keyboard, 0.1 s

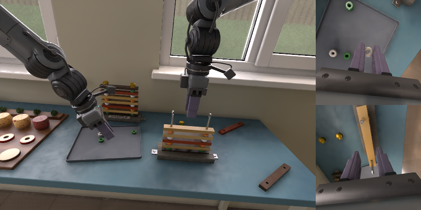R 121 243 462, 0 100 0, -4 0 -100, 36. L -148 354 466, 41 90 17, 39 0 -92, 19. Base. Camera 429, 3 45 89, 100 -6 0

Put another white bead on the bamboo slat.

R> d13 r8 w9 q1 L> d17 r15 x19
